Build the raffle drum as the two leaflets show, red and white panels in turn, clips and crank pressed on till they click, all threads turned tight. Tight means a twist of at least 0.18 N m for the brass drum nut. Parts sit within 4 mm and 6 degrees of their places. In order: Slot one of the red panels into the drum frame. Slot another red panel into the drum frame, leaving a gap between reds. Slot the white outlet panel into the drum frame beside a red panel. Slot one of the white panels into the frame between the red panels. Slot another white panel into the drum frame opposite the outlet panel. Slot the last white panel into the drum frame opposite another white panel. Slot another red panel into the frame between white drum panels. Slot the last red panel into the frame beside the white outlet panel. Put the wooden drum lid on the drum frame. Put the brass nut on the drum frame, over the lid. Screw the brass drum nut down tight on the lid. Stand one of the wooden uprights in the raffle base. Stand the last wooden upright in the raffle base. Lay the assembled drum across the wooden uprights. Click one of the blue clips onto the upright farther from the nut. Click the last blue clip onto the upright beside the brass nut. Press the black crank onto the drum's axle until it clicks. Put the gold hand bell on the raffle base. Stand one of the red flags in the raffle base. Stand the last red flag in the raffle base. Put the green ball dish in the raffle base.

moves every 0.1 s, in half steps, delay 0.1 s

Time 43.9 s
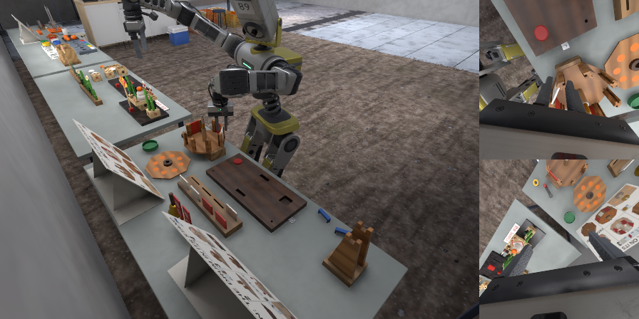C539 R395583540500600500510500400110e435555593 L478658502500600500400500494027e495576440

L514486382498478498500
L514492380498478498500e618508441
L512496380498480500500e618514453
L512498380500480500500e618520464
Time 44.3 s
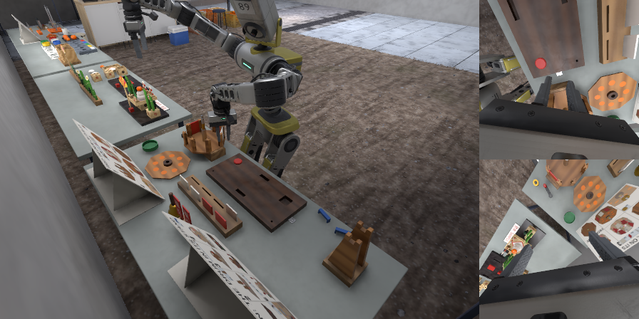C539 R395583540500600500510500400110e435555593 L482655477500600500403500478030e521576424

L514502380500478500500
L512504380498478500500e599544483
L511508378498478498500e582544492
L513512378498478498500
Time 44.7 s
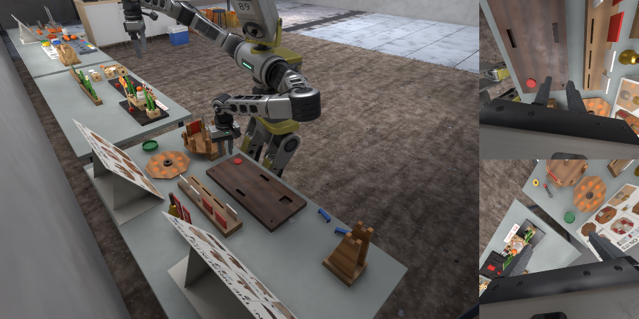C539 R395583540500600500510500400110e435555594 L485656451499600501407500463030e545583418

L514514380498478500500
L514518382498478500500
L513526384498478498500
L511538388498480498500
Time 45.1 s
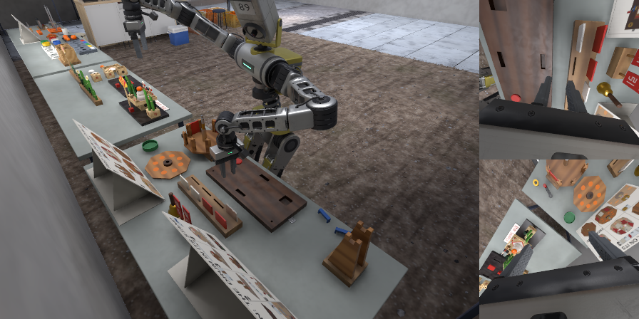C539 R395583540500600500510500400110e435555593 L488659426500600501415500448030e558590419

L510548405498482500500
L508556428498484500500
L504552455498488500500
L500538478
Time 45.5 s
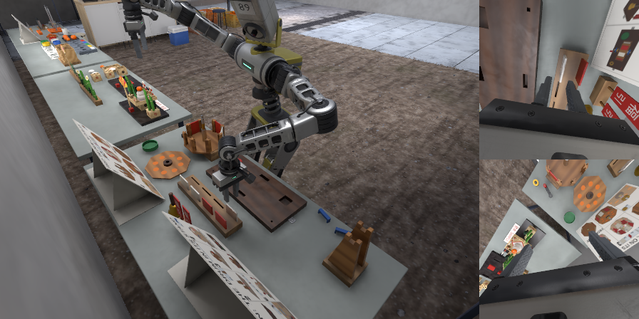C539 R395583540500600500510500400110e435555593 L491670407500600500422500437030e559593419

L499522494500498500500
hold
L500502500
hold
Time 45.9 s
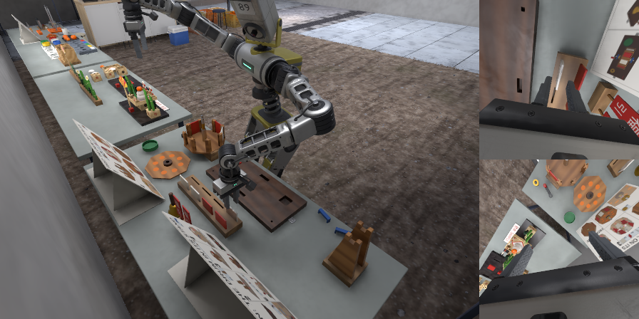C539 R395583540500600500510500400110e435555593 L491674406500600500423500436030e557594418

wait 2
L500518500
L500536500
L500542500498498500500
L498538500
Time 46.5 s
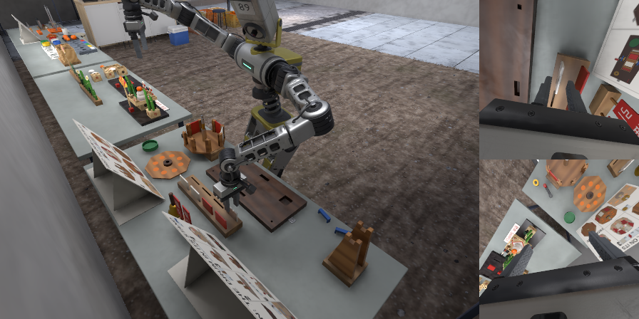C539 R395583540500600500510500400110e435555593 L491680405500600500423500436030e555595418

L500526500
L500514500
hold
hold
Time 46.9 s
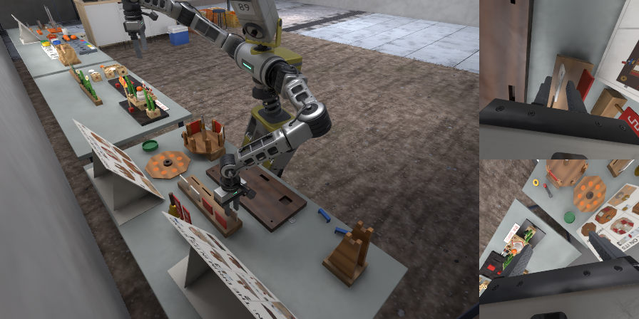C539 R395583540500600500510500400110e435555593 L491684405500600499424500435030e554595418

L500500500500500502471
hold
hold
hold
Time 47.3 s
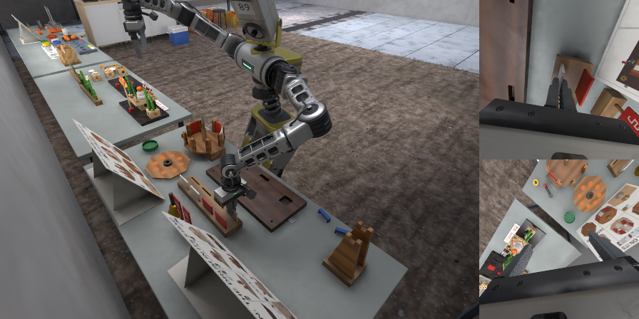C539 R395583540500600500510500400110e435555593 L491684405499600500424499435004e554595418

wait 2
L500476500
L498448502
L497420507
L498402511
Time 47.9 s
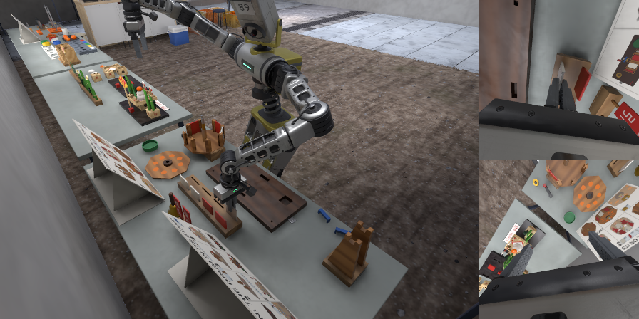C539 R395583540500600500510500400110e435555593 L491679406499600499424499435004e556595418

L497390519
L493386528
L489388542
L487394555502502498500
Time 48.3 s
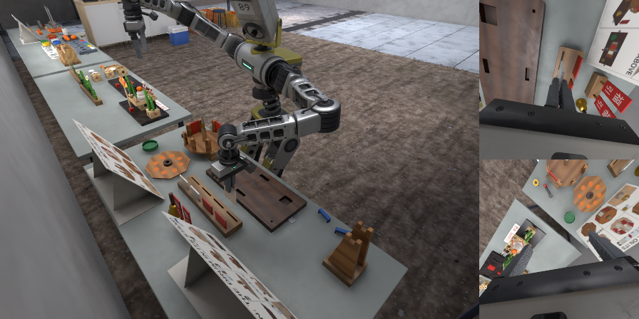C539 R395583540500600500510500400110e435555593 L490656410499600499424499435004e561592419

L483404568502504498500
L479412579500506498500
L477424589500516498500
L477434599502528498500e453458500
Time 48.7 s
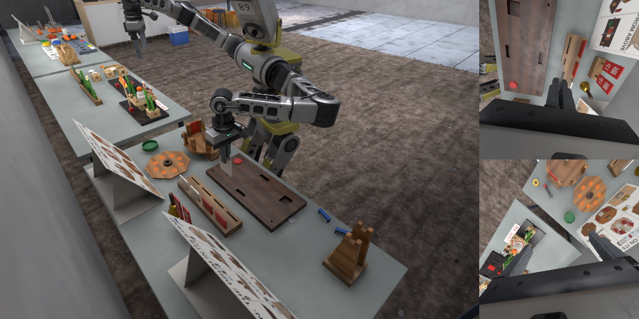C539 R395583540500600500510500400110e435555593 L486634423500600499422499437004e558588419

L474446606502542498500e444454504
L472456610502554498500e434456507
L473468612502560498500e427458513
L471474615504562497500
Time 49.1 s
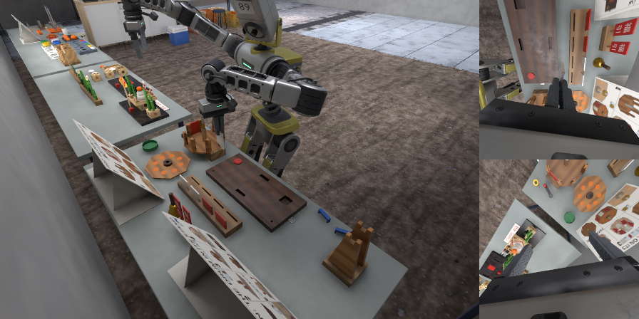C539 R395583540500600500510500400110e435555593 L480622446501600499407501463004e545578419

L472482619504562497500
L472492620504562497500
L470498619504564497500e402468543
L470504619503564495500e400472554
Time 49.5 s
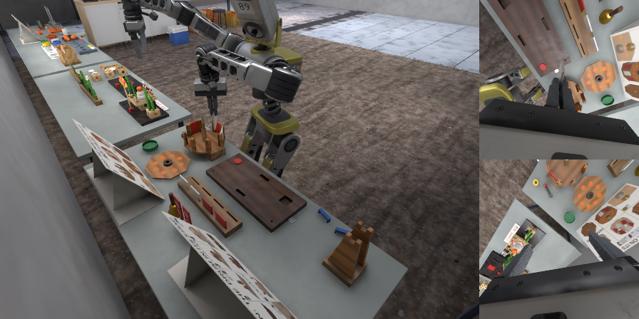C539 R395583540500600500510500400110e435555593 L474618471503600499400503508004e526570424

L470510619504562497500e399484560
L472516619504562497500e402494568
L471522617506562497500e405502575
L471528617506562497500e410512580
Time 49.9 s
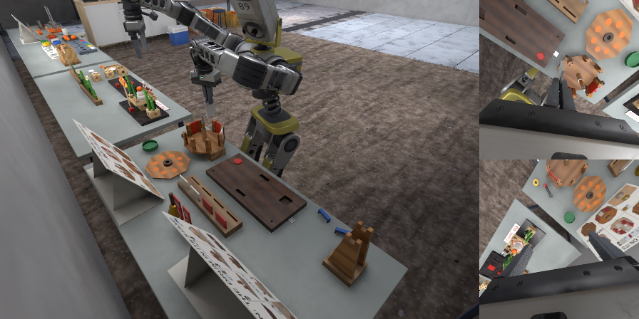C539 R395583540500600500510500400110e435555593 L467620497506600499416506553004e504566437

L471534615506562497500e417520583
L471540613506562499500e424528590
L470548609506562499500e434536588
L473558602506562499500e443544591
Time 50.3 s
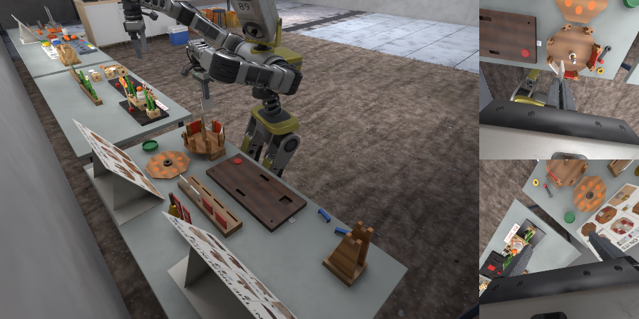C539 R395583540500600500510500400110e435555593 L461627521508600499449505586004e485570456

L475570590506562497500e453550583
L478578575508558497500e464556573
L485580551506546499500e476552551
L489574530504532501500
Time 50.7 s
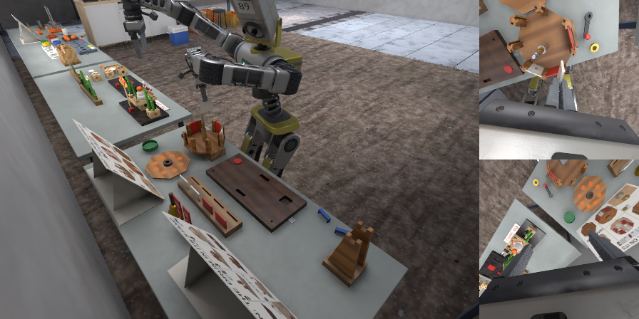C539 R395583540500600500510500400110e435555594 L456641541511599499493502600004e474580474

L494552511502518502500
L496530503
L498512498
hold
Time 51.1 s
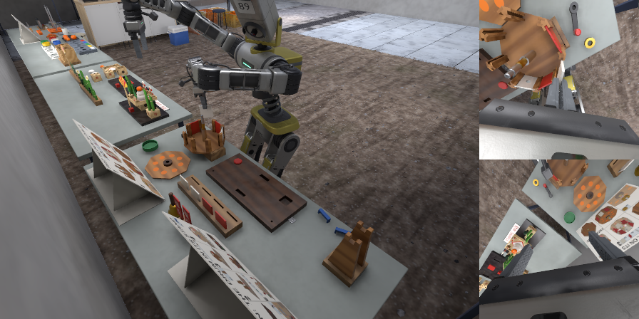C539 R395583540500600500510500400110e435555594 L455652546510599499509500600004e472587479

hold
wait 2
L500502498
L500508498
L500512500502502498500
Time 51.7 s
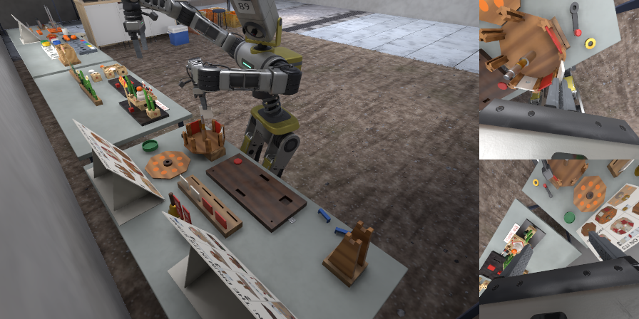C539 R395583540500600500510500400110e435555594 L455653545510599499508500600004e472588478

L500510500
L500510500
L498508500
L496506501
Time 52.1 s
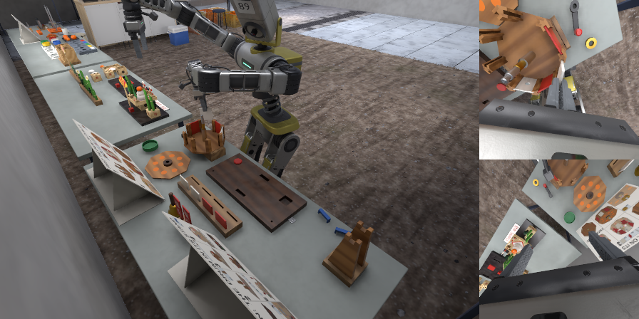C539 R395583540500600500510500400110e435555594 L455655545511599500509499600004e472589478

L498506500499500504500
L500508500500500510500
L502510500502500514500
L504510497502500514500
